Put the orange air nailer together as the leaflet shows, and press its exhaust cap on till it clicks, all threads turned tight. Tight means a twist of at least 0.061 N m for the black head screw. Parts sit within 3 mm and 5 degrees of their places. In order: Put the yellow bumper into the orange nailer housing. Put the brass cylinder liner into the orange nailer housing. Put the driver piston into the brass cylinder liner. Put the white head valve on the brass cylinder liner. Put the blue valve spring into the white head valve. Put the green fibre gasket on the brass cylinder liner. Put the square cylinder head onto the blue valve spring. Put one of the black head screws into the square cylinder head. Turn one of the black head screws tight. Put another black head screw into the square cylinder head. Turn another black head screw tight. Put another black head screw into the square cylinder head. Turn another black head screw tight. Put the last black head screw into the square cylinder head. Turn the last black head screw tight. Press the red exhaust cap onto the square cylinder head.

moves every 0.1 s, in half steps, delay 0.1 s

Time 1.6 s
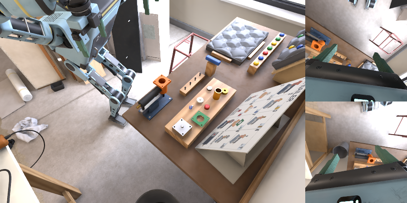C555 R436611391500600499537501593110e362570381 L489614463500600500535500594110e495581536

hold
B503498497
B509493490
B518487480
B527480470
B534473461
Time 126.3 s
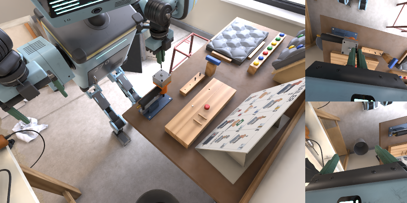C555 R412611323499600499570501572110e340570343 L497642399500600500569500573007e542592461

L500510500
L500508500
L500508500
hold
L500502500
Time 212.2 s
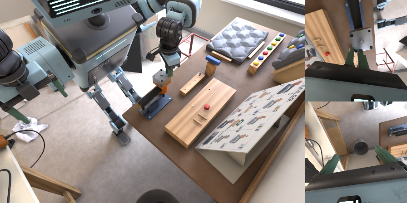C555 R412611323499600499570501572110e340570343 L505653392500600500465500594014e539587460

L500500500500500500486
hold
hold
hold
L499500501500524500500e511522495
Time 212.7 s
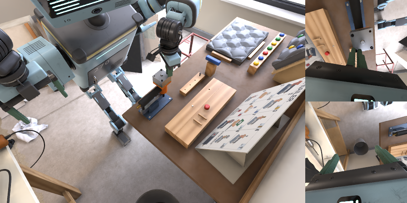C555 R412611323499600499570501572110e340570343 L505653391500600500464500593007e539587460

L499500501500568500500
L499500501500598500500
L499500501500606500500
L499500501501608501500
L497500503501610501500e510526496
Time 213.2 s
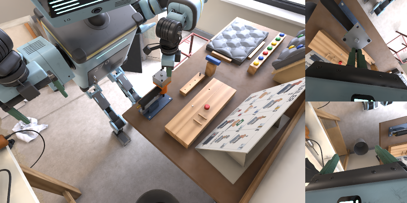C555 R412611323499600499570501572110e340570343 L505653391500600500525500597007e542594458

L499500504499608501500
L499500504499608501500e507520499
L499500504501610501500
L499500504503610500500
L499498504500608500500e503510497
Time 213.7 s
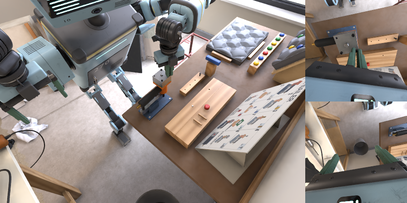C555 R412611323499600499570501572110e340570343 L505653391500600499595500530007e545601457

L499498504500608500500
L501498504500608500500e503512497
L501498504500608500500
L501498504500608500500
L501498504500608500500e503518494
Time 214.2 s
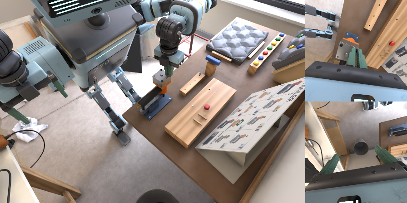C555 R412611323499600499570501572110e340570343 L505653391499600499577500436007e546605456

L501498504500608500500
L501498504499610499500e502518493
L501498501499610499500
L501498501500608500500e502514493
L501498501500608500500
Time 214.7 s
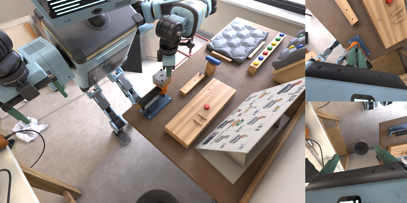C555 R412611323499600499570501572110e340570343 L505653391500600500486500401007e547611455

L501498501499608499500
L501498501497606500500e500516494
L501498501499606501500
L500498500500608500500e501514496
L500498500500608500500
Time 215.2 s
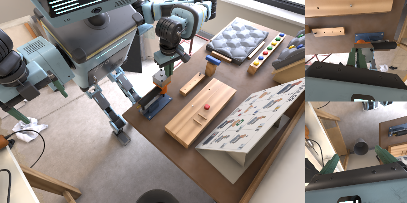C555 R412611323499600499570501572110e340570343 L505653392500600500409500459007e547616453

L500498500499582501500
L500498500499540501500
hold
hold
L500498500500500500510
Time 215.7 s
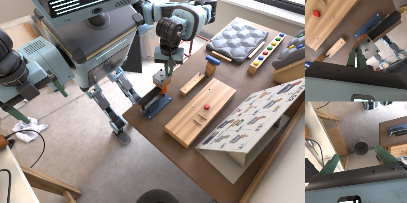C555 R412611323499600499570501572110e340570343 L505653392500600500401500516007e547618452

L500498500500500500507
hold
hold
L500500500500492500500
L500500500500456500500e500488503
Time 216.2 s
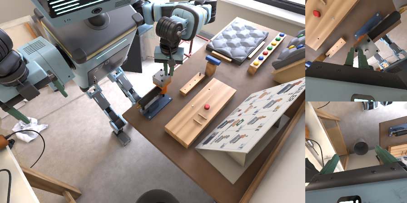C555 R412611323499600499570501572110e340570343 L505653392500600500401500516014e547618452

L500500500501416499500
L499500501501396499500e499482504
L499500499500392500500
L500500500500392500500e497478506
L500500500500392500500
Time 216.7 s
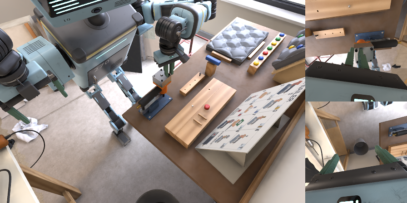C555 R412611323499600499570501572110e340570343 L505653391500600500416500446014e547615453

L501500501500394500500
L500500500501394501500e497482506
L500500500503392500500
L500500500501392499500
L500500500500394500500e496476507
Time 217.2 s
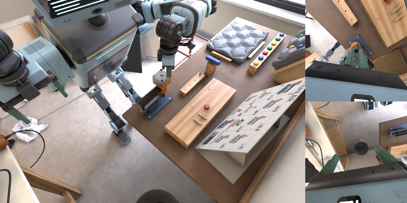C555 R412611323499600499570501572110e340570343 L505653392500600500511500401014e546609455

L500500500500394500500
L500500500500394500500
L500500500501392499500
L500500500503392500500e494476506
L500500500500394500500
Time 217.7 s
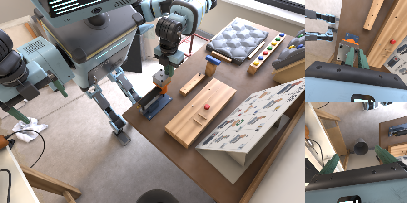C555 R412611323499600499570501572110e340570343 L505653392500600500585500447014e546605456

L500500500500392500500
L500500500500392500500e494480506
L500500500500394500500
L500500500501394499500e491474505
L500500500500392500500
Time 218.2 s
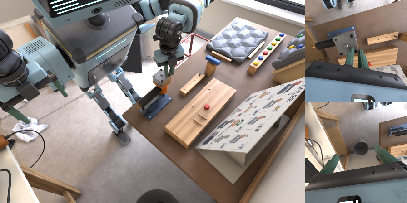C555 R412611323499600499570501572110e340570343 L505653392500600500590500543014e544599458

L500498500500392500500
L501498501501394501500e489474505
L501500501500394500500
L500500500500392500500
L500500500500400500500e486472503
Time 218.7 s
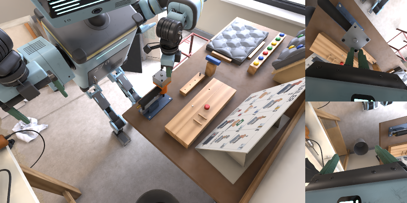C555 R412611323499600499570501572110e340570343 L505653392500600500512500599014e541592459

L501500499500438500500
L500500500500478500500
hold
L500500500500500500486
hold
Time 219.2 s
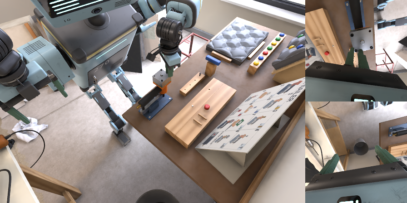C555 R412611323499600499570501572110e340570343 L505653392500600500464500593014e539588460

hold
L499500501
L499500501500508500500e506512497
L499500501500546500500e517534495
L499500501500586500500
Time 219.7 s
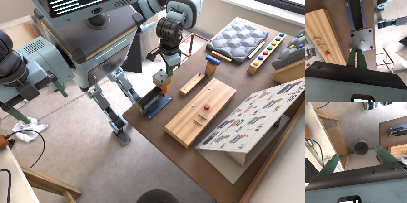C555 R412611323499600499570501572110e340570343 L505653391500600500466500594006e540589459

L499500501500604500500
L497500503501608501500
L497500503501608501500e509524495
L497500503501608501500
L497500503500610500500
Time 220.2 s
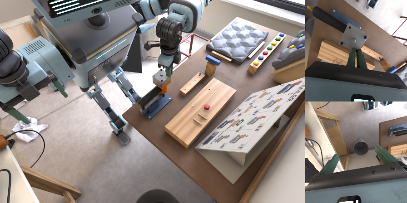C555 R412611323499600500570501572110e340570343 L505653391500600500553500585006e543598458

L499500504499610501500e507522499
L499500504501608501500e504512499
L499500504501608501500e503510497
L500500506500610500500
L500500506500610500500e504518496
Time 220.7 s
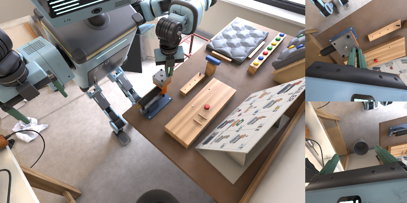C555 R412611323499600499570501572110e340570343 L505653391500600499600500501006e545602457

L500500506501608499500
L501500504501608499500e503516494
L501500504500608500500
L501500504500608500500
L501498504500608500500e502516493
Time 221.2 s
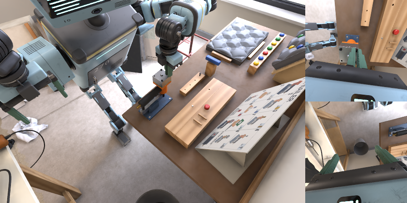C555 R412611323499600500570501572110e340570343 L505653391500600499554500416006e546608455

L503498503500608500500
L503498503500610500500
L503498503499608499500e500512494
L501498501499608499500
L501498501500608500500
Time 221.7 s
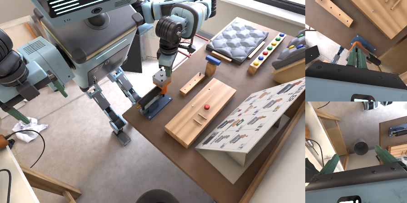C555 R412611323499600499570501572110e340570343 L505653391500600500457500410006e547613454

L503498500499608501500e501518496
L501498499499608501500e501504501
L500498500497606500500
L500498500497600500500e503508497
L500498500500564500500
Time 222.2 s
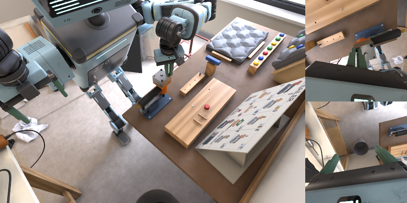C555 R412611323499600499570501572110e340570343 L505653392500600500401500488006e547616453

hold
L499498499
hold
L499498499500500500510
L499498499500500500507
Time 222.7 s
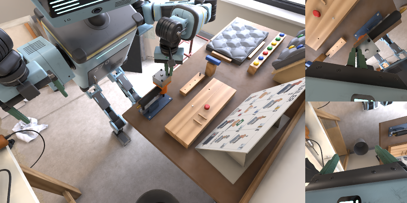C555 R412611323499600499570501572110e340570343 L505653392500600500401500516006e547617452

hold
hold
L501500501500492500500
L500500500500456500500
L500500500500416500500e500482508
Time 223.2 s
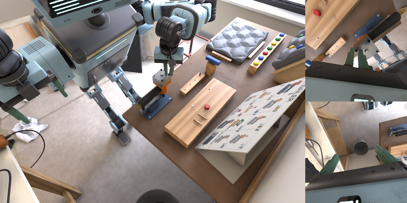C555 R412611323499600499570501572110e340570343 L505653392500600500400500510013e547617452

L500500500500396500500
L501500501500392500500
L500500500501392501500e498482507
L500500500503394500500
L500500500501394499500
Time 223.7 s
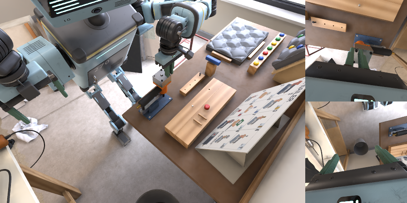C555 R412611323499600499570501572110e340570343 L505653392500600500436500424013e547612454

L500500500501392499500e497480506
L500500500500392500500
L500498500500394500500
L500500500501394499500e497480506
L500500500501392499500
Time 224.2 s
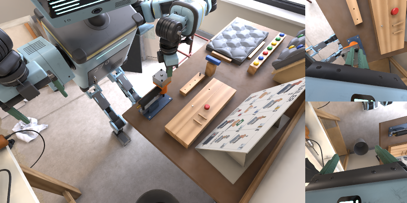C555 R412611323499600499570501572110e340570343 L505652392500600500530500404013e546608455

L500500500500392500500e493476504
L500500500500394500500
L500498500500394500500
L500500500501392501500e494478506
L500500500501392501500
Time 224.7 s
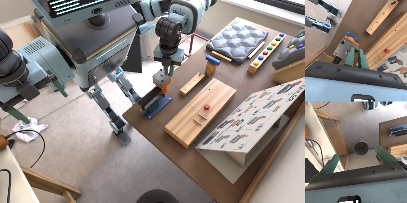C555 R412611323499600499570501572110e340570343 L505652391500600500597500474013e545602457

L500500500500392500500
L500500500501394499500e491476505
L500500500501394499500
L500500500500392500500e489472505
L500500500500392500500
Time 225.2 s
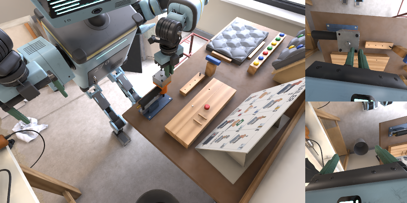C555 R412611323499600499570501572110e340570343 L505653391500600500574500568013e543596458

L501500501500392500500
L501500501500394500500e487472507
L500500500500394500500
L500498500501400499500
L500500500500438500500
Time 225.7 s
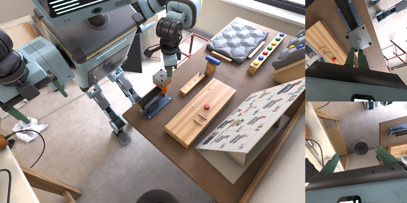C555 R412611323499600499570501572110e340570343 L505653392500600500482500598013e539589459

L500500500500478500500
hold
L500500500500500500487
hold
L500500500
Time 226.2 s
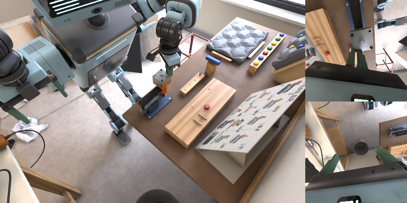C555 R412611323499600499570501572110e340570343 L505653391500600500464500593007e539587460

hold
L499500501500508500500
L499500501500546500500e516530496
L499500501500588500500
L499500501501608501500
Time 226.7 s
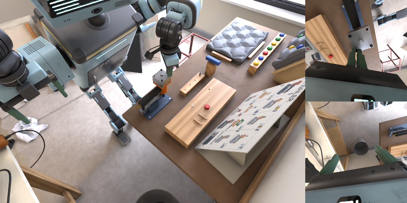C555 R412611323499600499570501572110e340570343 L505653391500600500487500599006e540589459

L499500501501612501500
L497500503500612503500e510522499
L497500503500610503500
L499500504500610500500
L499500504500612500500
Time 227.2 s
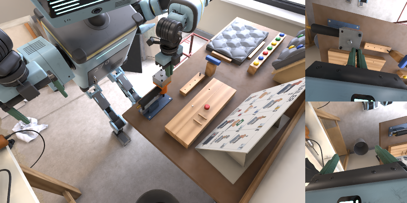C555 R412611323499600499570501572110e340570343 L505653391500600500578500563006e543597458

L499500504500612500500e507522496
L499500504501606501500
L500500503501568501500
L500500503
L500500503500506500500
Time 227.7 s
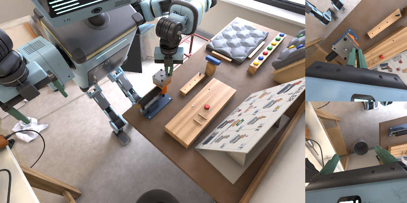C555 R412611323499600499570501572110e340570343 L505653391500600500599500488007e545604456

hold
hold
L500500503500540500500
L500500503500572500500e501510496
L500500500500554500500
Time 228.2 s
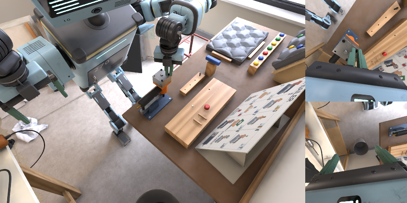C555 R412611323499600499570501572110e340570343 L505653391500600499595500468007e546605456

L500500500
hold
hold
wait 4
L500502500500540500500
L499502499500572500500
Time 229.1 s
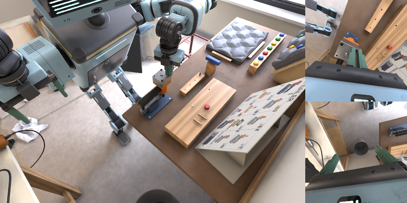C555 R412611323499600499570501572110e340570343 L505653392500600500587500451007e546605456

L499502499501554501500
hold
L499502501500504500500
hold
L499500501500506500500e500496503
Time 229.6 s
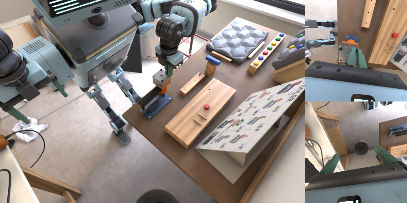C555 R412611323499600499570501572110e340570343 L505653391500600500567500426006e546608455

L499500501500538500500
L499500501500568500500
L499500501500554500500
hold
L499500501501504501500
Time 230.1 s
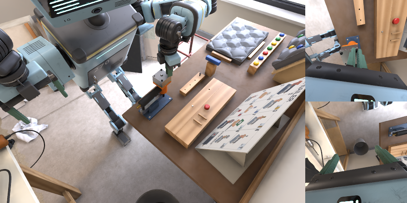C555 R412611323499600499570501572110e340570343 L505653391501600500538499408007e546609455

Le499494501
hold
hold
L499500501500500500511
hold
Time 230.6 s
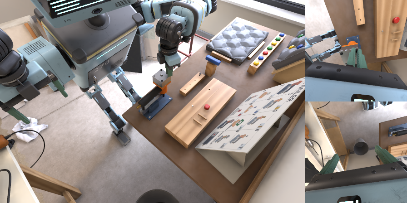C555 R412611323499600499570501572110e340570343 L505653391500600500538500407007e546609455

hold
hold
hold
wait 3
L500486500
L501470501500498500503
